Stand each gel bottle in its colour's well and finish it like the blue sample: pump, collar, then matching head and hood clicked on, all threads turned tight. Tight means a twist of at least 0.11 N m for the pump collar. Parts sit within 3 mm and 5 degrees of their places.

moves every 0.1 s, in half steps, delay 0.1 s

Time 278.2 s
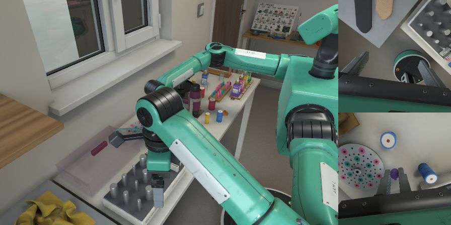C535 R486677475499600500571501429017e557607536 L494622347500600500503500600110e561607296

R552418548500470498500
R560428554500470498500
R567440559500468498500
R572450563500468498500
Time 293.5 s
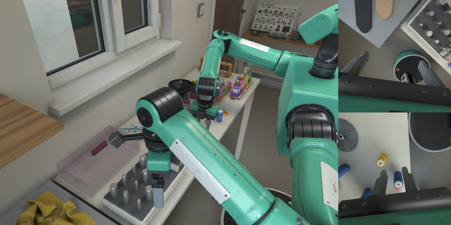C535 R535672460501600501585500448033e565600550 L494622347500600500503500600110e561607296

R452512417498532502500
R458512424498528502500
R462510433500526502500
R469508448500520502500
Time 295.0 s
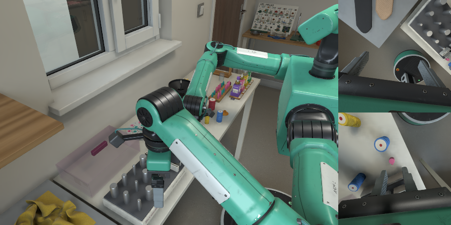C535 R521676435500600500565500424033e553605522 L494622347500600500503500600110e561607296

R502498502
hold
R499506504
R496522511
R494542512
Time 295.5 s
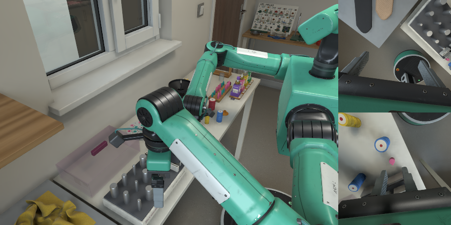C535 R521678435500600500565500424033e553606522 L494622347500600500503500600110e561607296

R497556507
R499560504
R500556502
R502546502
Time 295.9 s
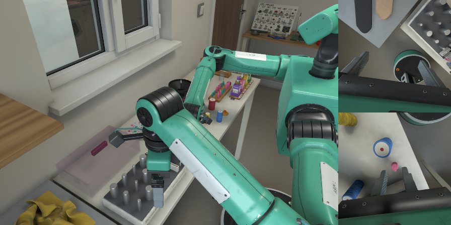C535 R520690437500600500564500424033e552614522 L494622347500600500503500600110e561607296

R502534502
R502520502
R502508502
hold
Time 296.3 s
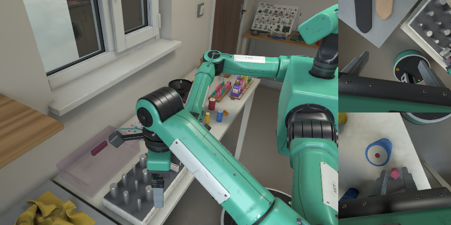C535 R520697437500600500564500424033e552617521 L494622347500600500503500600110e561607296

R502496502500500500467
hold
R502498502
hold
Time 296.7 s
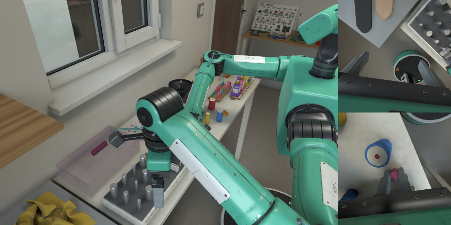C535 R520697437500600500564500424017e552617521 L494622347500600500503500600110e561607296

hold
hold
R502474502
R503446503
R508422508500496500500
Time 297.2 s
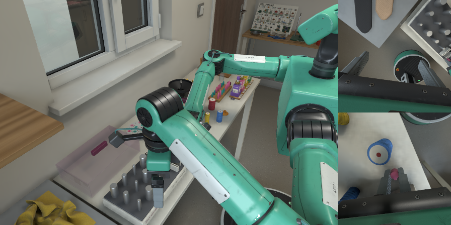C535 R520691437500600500564500424017e553614522 L494622347500600500503500600110e561607296

R515408519500490500500
R526416541500482500500
R537432563500474498500e525454566
R547458579500470498500e530472577
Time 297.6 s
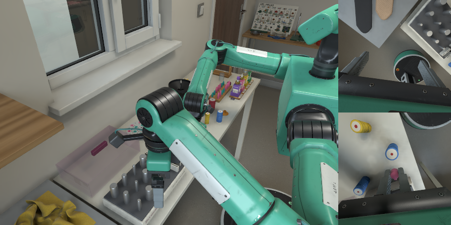C535 R524674445500600500574500433017e556603533 L494622347500600500503500600110e561607296

R553480588500472498500e537488588
R556490594502472498500
R556490594502470498500
R556490594500470498500
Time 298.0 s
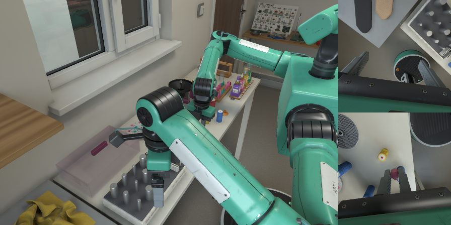C535 R535671465500600500587500451017e566600553 L494622347500600500503500600110e561607296

R558490593500470498500
R558490593500470498500
R556490592500472500500
R554490592500472500500e579500576
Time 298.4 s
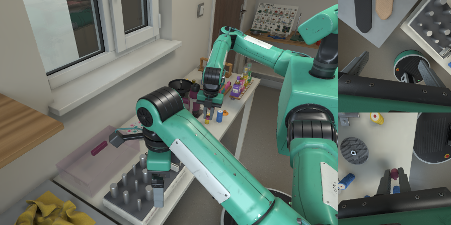C535 R547669485499600499596500471017e582601572 L494622347500600500503500600110e561607296

R554490590502470498500e585498575
R556490592502470498500e592502569
R556490592500472498500e602506567
R556490592500472500500
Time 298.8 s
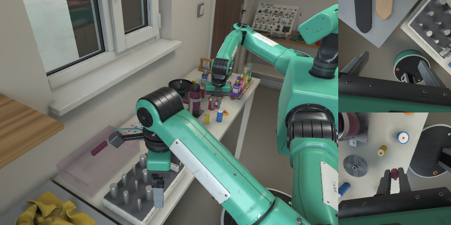C535 R559667506500600500600500493017e603601588 L494622347500600500503500600110e561607296

R556490592500472500500
R554490590500470498500
R554490592500470498500
R554490590500470500500e626514529
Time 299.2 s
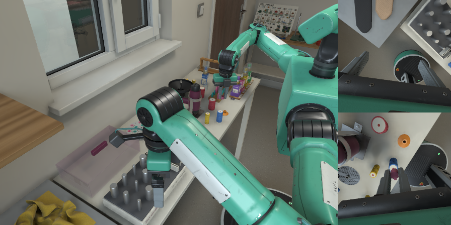C535 R569665523500600499599500513017e622604597 L494622347500600500503500600110e561607296

R554490590500470500500
R556490590500472500500
R554490590500472500500
R553490588500470500500
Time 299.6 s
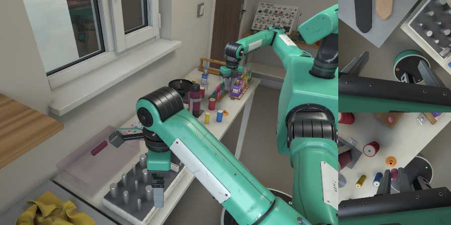C535 R582663546500600499593500536017e658610601 L494622347500600500503500600110e561607296

R553490588502470500500
R554492590502470500500
R554492590500470502500
R553490588500470502500
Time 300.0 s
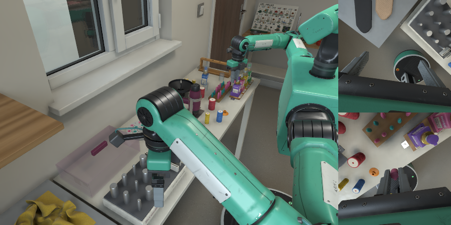C535 R594661566500600499583501556017e682617597 L494622347500600500503500600110e561607296

R553492588502470500500
R552492591502470500500
R551494589500470500500e557526471
R550496583500472500500
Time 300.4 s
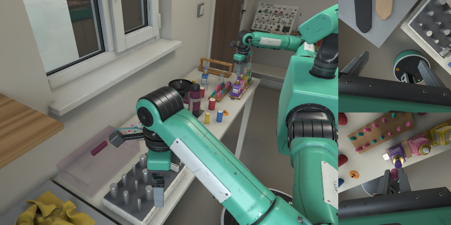C535 R605659585500600499568501573017e697622590 L494622347500600500503500600110e561607296

R544500574502476500500
R533506556502482500500
R524508540502486502500
R511506520502492502500
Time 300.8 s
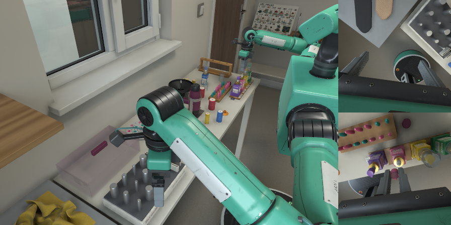C535 R613660598500600500557500582017e704624586 L494622347500600500503500600110e561607296

hold
hold
hold
hold
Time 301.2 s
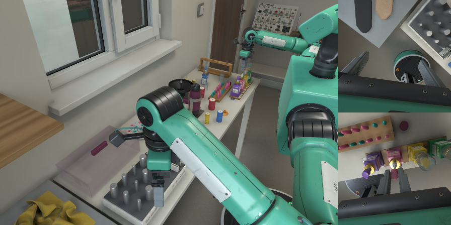C535 R613660599500600500556500583017e704624586 L494622347500600500503500600110e561607296

hold
hold
hold
R502498498
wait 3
R500510500500498500500
R500520502500496500500
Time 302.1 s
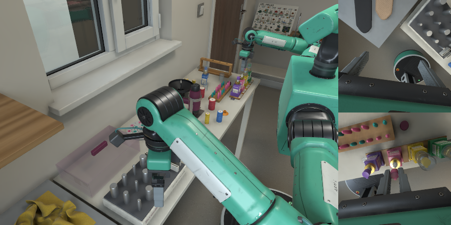C535 R613661599500600500556500583017e704624586 L494622347500600500503500600110e561607296

R502522502
R502518500
R502514498
R502510500
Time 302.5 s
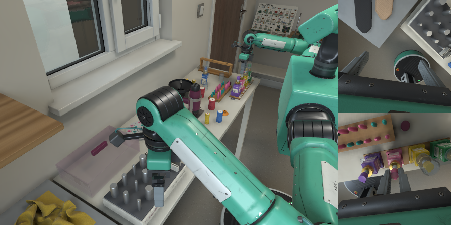C535 R613666599500600500555500584017e705624586 L494622347500600500503500600110e561607296

R502510500
R502512500
hold
hold
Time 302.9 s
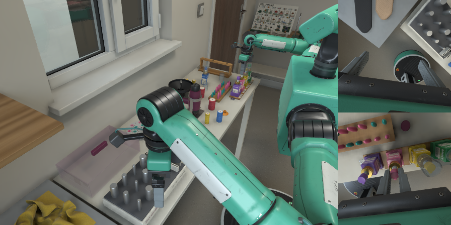C535 R613666599500600501555500584017e705624585 L494622347500600500503500600110e561607296

hold
R502514500
R502520500e500504500
R502520500e500504500
Re500502500
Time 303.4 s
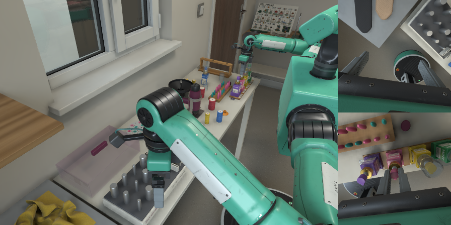C535 R613667599500600501555499584017e705624585 L494623347500600500503500600110e561607296

hold
hold
R502506500
R502500500498500498511
R502498500
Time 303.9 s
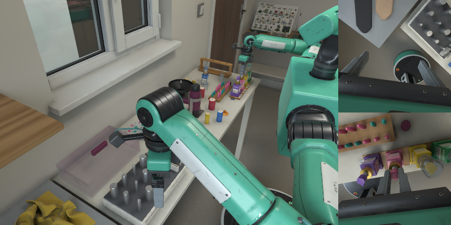C535 R613667599500600500555500584020e705624586 L494622347500600500503500600110e561607296

hold
hold
hold
hold
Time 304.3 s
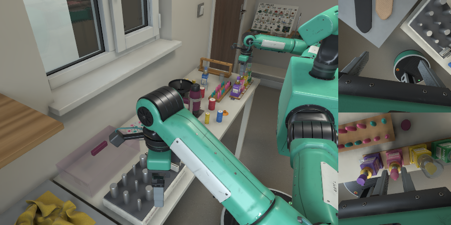C535 R613667599500600500555500584028e705624586 L494622347500600500503500600110e561607296

hold
R502486500
R502474500
R502470500
R502474500
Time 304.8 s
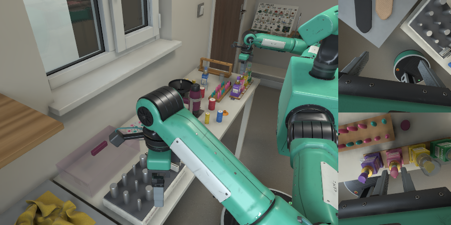C535 R613664599500600500555500584028e704624586 L494622347500600500503500600110e561607296

R502484500
hold
hold
R502498500500500500472
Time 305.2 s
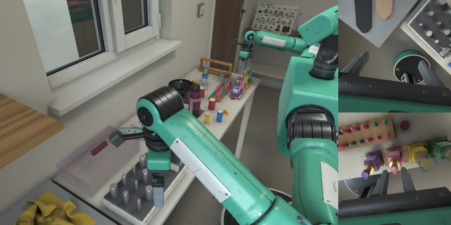C535 R613661599500600500555500584028e704624586 L494622347500600500503500600110e561607296

hold
hold
hold
hold
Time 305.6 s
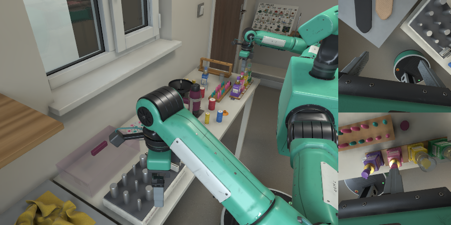C535 R613661599500600500555500584000e704624586 L494622347500600500503500600110e561607296

hold
R502510500
R502520500
R502524500
R500524498
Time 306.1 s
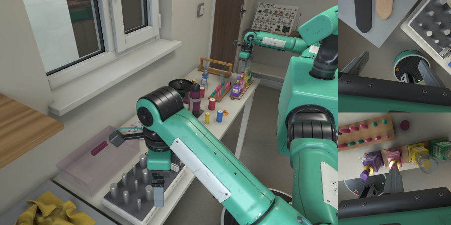C535 R613664599500600500555500584000e704624586 L494622347500600500503500600110e561607296

R502528498
R502534500
R502536500
hold
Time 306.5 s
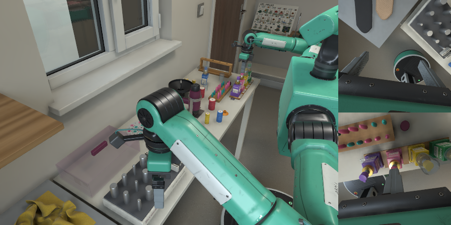C535 R613664599500600501555499584000e705623586 L494623346500600500503500600110e561607296

hold
R502522500
R502510500
R502498500
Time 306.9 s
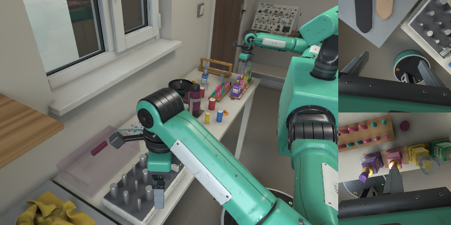C535 R613664599500600501555499584000e704623586 L494623347500600500503500600110e561607296

R502490500498500500528e498508500
R502490498e498506500
hold
hold
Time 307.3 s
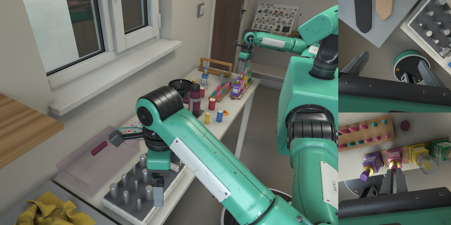C535 R613663599500600500555500584028e704624586 L494622347500600500503500600110e561607296

R502498500
hold
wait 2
R502510500
R502518500
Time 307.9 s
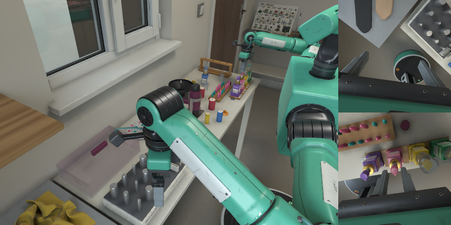C535 R613663599500600500555500584028e704624586 L494622347500600500503500600110e561607296

R502520500
R502516500
hold
R502502500
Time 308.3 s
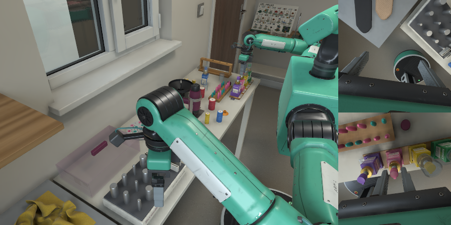C535 R613667599500600500555500584028e705624585 L494622347500600500503500600110e561607296

R502500500500500500472
hold
hold
hold
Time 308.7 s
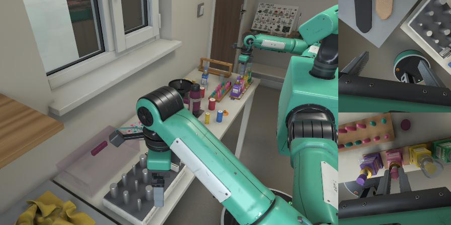C535 R613667599500600500555500584017e705624585 L494622347500600500503500600110e561607296

hold
hold
R502492500
R502488500
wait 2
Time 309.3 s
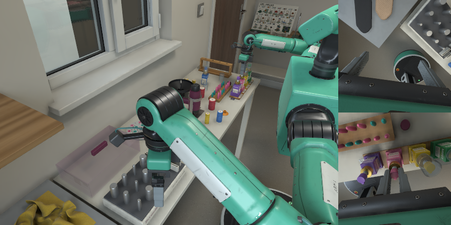C535 R613666599500600500555500584017e705624586 L494622347500600500503500600110e561607296

hold
R500502498
R500508498500500502513
R502506500
hold
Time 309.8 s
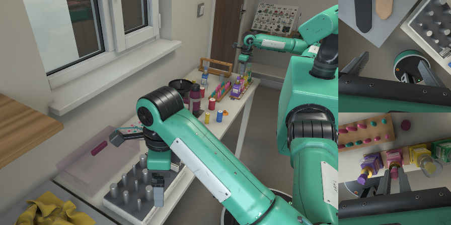C535 R613667599500600500555500584030e705624585 L494622347500600500503500600110e561607296

hold
hold
hold
hold
R498476498
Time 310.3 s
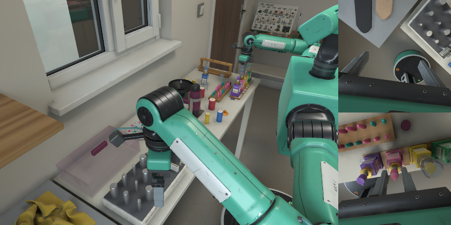C535 R613667599500600500555500584030e705624585 L494622347500600500503500600110e561607296

R487458499500502500521
R455464500500510498500
R422480501502520498500
R402500502502526500500
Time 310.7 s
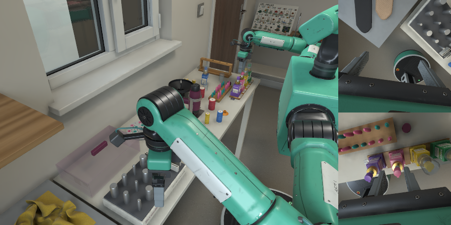C535 R606661599500600500559500581051e695621591 L495622347500600500503500600110e561607296

R400516502500526500500
R402524502500526500500
R402528504500528502500
R404530504500528502500
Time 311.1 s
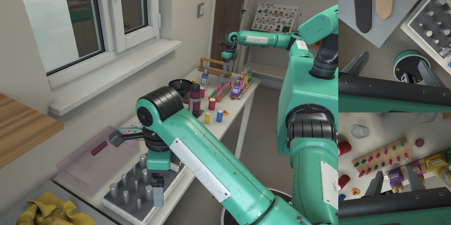C535 R584665600501600500574500567051e675617599 L494622347500600500503500600110e561607296

R407530505500526500500
R415528505502524502500e412490510
R425528505502520502500
R446526504500516502500
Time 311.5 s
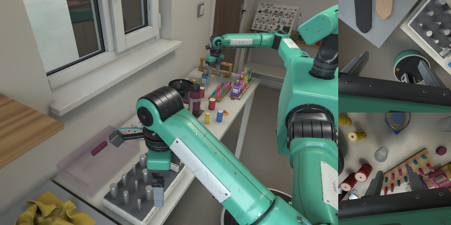C535 R564672600501600500585500552051e656615602 L494622347500600500503500600110e561608296

R464524502500512502500
R484514502500508502500
R496504499
R502498500500500500500
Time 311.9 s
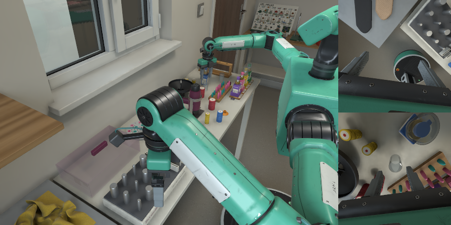C535 R557677601500600500589500545051e650615602 L494622347500600500503500600110e561608296

hold
R502502500
R504518499
R508536498
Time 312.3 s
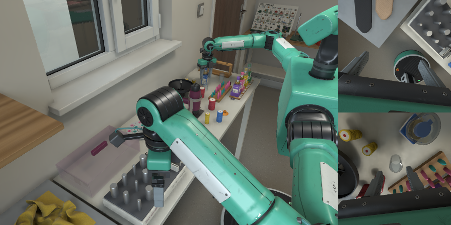C535 R557677601500600500589500545051e650616602 L494622347500600500503500600110e561607296

R508548500
R504552501
R502542500
R502530500
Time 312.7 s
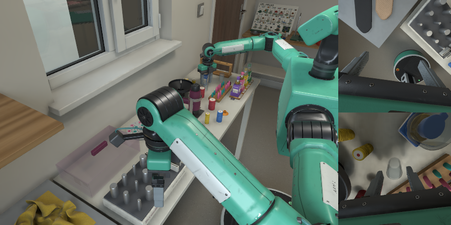C535 R558688601500600500589500545051e650618602 L494622347500600500503500600110e561607296

R502516500
hold
hold
R502498500500500500460
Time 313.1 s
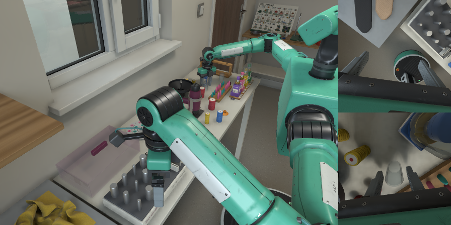C535 R558691601500600500589500545051e650619602 L494622347500600500503500600110e561607296

R502498500500500500460
R502498500500500500460
R500498500500500502490
R500498500500500502490
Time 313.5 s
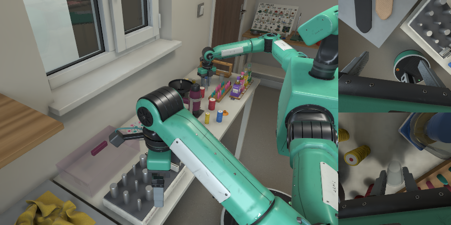C535 R558691601500600500589500545035e650619602 L494622347500600500503500600110e561607296

R502498500500500500490
hold
hold
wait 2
R502474500
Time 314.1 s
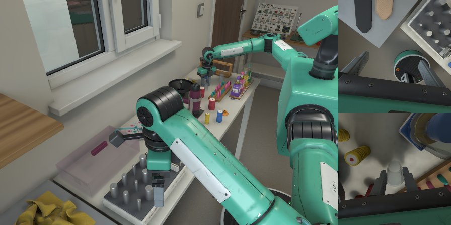C535 R558691601500600500589500545035e650619602 L494622347500600500503500600110e561607296

R504448499
R510426498500498500500e508476498
R517412494500492500500
R526404490500484500500
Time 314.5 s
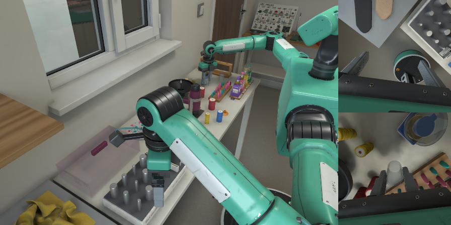C535 R559676600500600500588500548035e653615602 L494622347500600500503500600110e561608296

R540410485500478500500
R557422479500476500500
R570434474500476498500
R581452469500474498500
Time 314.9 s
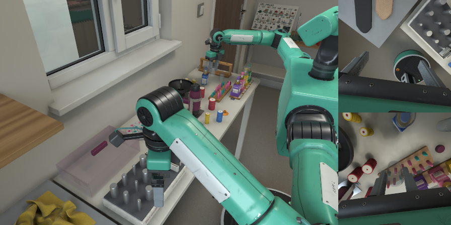C535 R570659596500600500578500562035e664614601 L494622347500600500503500600110e561608296

R588468465500474500500
R594480462498474500500
R592486462498476498500
R585492466500478498500
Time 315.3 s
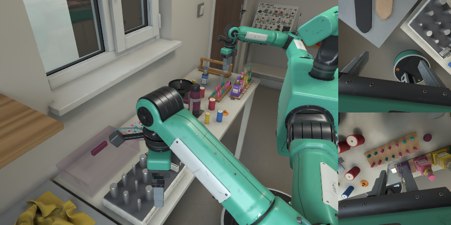C535 R590653588499600500565500576035e681618597 L494622347500600500503500600110e561608296

R575496468500480498500
R558504476498484500500
R542510484498488500500
R522506491
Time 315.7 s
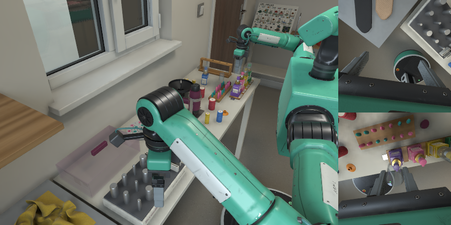C535 R603654583499600500555500583035e693621592 L494622347500600500503500600110e561607296

hold
hold
hold
R502514500
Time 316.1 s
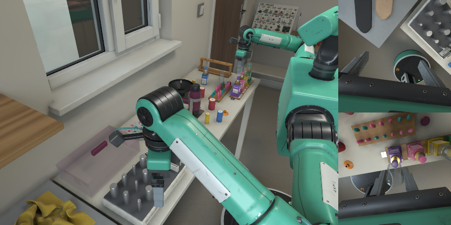C535 R603654583500600500555500584035e694621592 L494622347500600500503500600110e561607296

R502528500
R502534500
R502534500
R502530500
